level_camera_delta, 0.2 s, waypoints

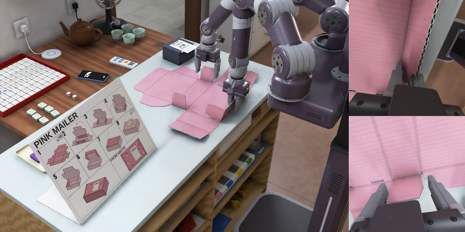R 142 1025 1668, 0 100 0, -84 0 54, 84. L 240 1051 1437, 0 100 0, 84 0 -54, 20. Base. Camera 1074, 0 61 79, 100 1 0

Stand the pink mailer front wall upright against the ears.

R499508500500500500500 L492502503500500500480 B500500500
